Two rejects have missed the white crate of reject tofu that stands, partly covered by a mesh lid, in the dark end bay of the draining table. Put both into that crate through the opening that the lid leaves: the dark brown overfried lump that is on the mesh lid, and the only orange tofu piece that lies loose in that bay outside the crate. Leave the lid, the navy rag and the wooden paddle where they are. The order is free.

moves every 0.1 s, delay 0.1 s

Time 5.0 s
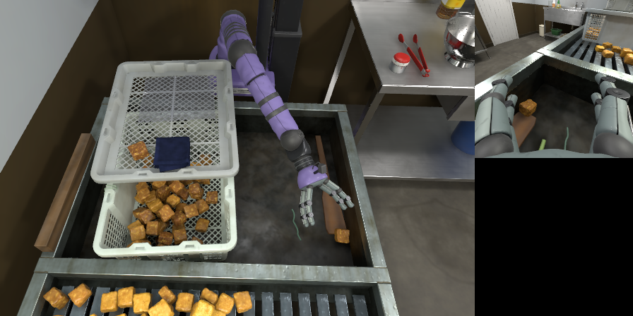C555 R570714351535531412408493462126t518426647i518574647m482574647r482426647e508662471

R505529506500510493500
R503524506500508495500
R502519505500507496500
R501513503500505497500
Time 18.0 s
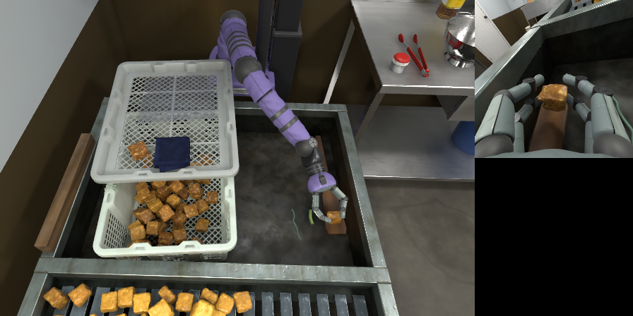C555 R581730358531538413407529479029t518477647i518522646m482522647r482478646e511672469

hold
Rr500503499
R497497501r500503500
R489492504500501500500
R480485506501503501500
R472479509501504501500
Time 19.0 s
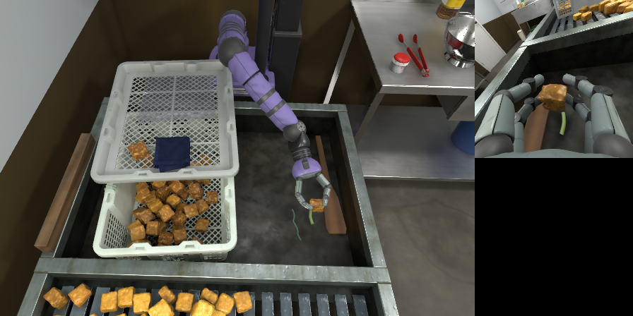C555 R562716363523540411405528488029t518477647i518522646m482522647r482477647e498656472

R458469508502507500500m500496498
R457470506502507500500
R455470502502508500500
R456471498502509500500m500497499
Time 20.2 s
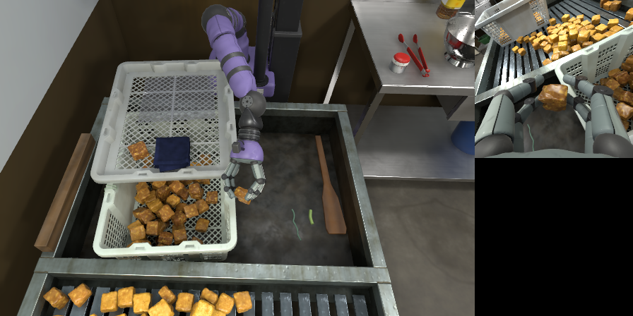C555 R501685353486557419409526533029t518477647i518522646m482523647r482478646e485635483

R452503479505512500500
R451509484501512501500
R453515488499510502500
R454520491498508503500
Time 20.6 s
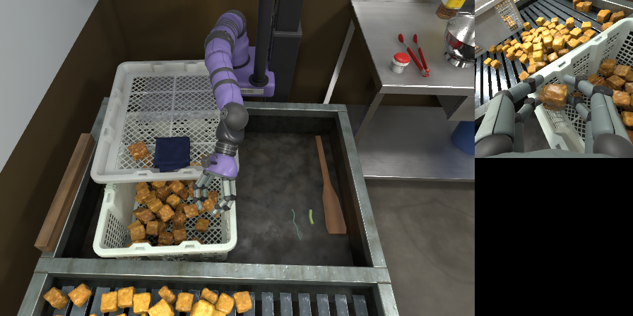C555 R480688345473561426416523549029t518477647i518522646m482523647r482477647e487651474

R460525493498506503500
R466526494499504503500m500495498
R473525495499501503500
R479524496499500503500
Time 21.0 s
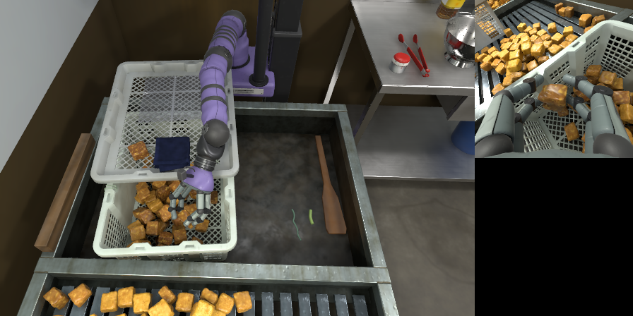C555 R463700342465559427419520555029t518477647i518522646m482522647r482477647e485664471

R482520497499499503500m500496499
R489516497499499502500
R492511499499499502500
R496505500
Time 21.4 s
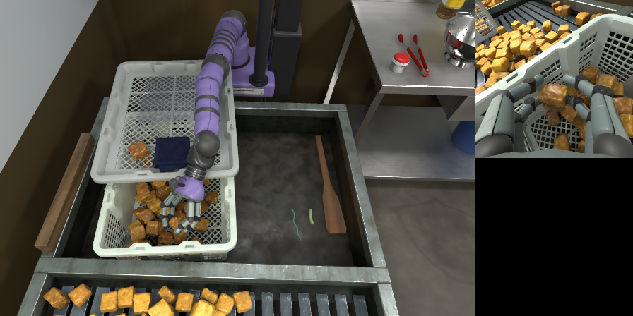C555 R456708341464557426418518554029t518477647i518522646m482522646r482477647e483671470

hold
hold
Rm500497500
hold
hold
R501499500
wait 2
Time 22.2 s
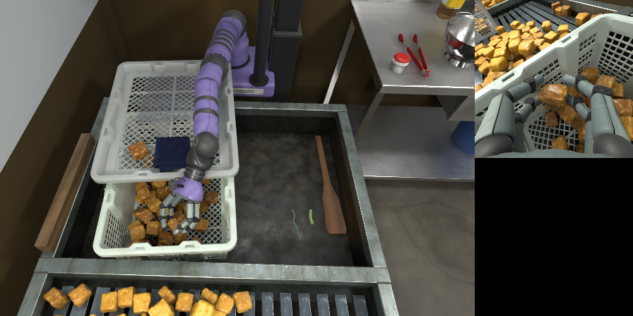C555 R455709341464556426417518554029t518477647i518522646m482523647r482477647e482671470

Rm500496499
hold
Rt500496500i500505500m500501499r500499499
R500499500t500490500i500510500m500508499r500492499
Rt500485500i500515500m500516499r500484499
Rt500486500i500515500m500519499r500480499
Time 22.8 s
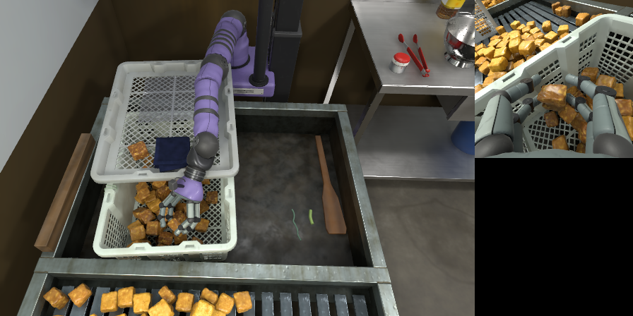C555 R455708341464556426417518554042t518471647i518529646m482527646r482473646e482671470

Ri500510500m500512500r500488500
Rm500505500r500495501
Rr500500501
hold
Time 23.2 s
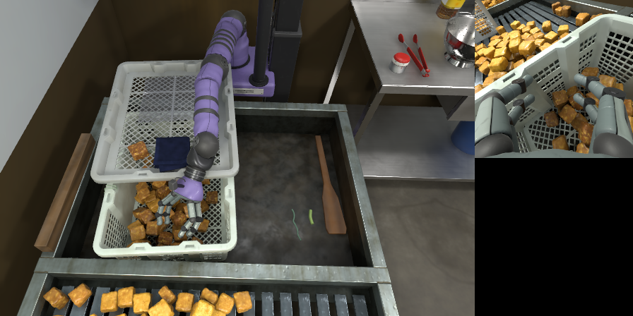C555 R455708341464556426417518554065t518459647i518540646m482542646r482458646e482671470

hold
hold
hold
R500499501
R499495502500501499500
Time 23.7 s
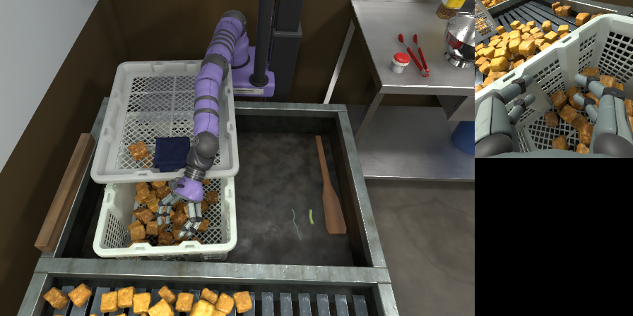C555 R455708341464556426417518554065t518459647i518541646m482542646r482459647e482671470

R497485504501502497500
R496475508501504495500
R493466513502507493500
R490461517502509492500
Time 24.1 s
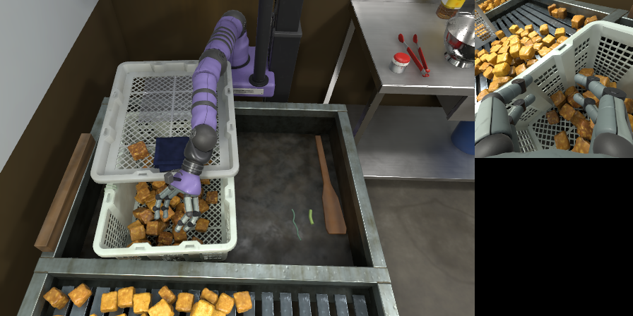C555 R454701343463559428421522558065t518459647i518541646m482542646r482459647e481667471

R488459521502510490500
R484458525502511488500
R484462527503512487500
R484467529503513488500
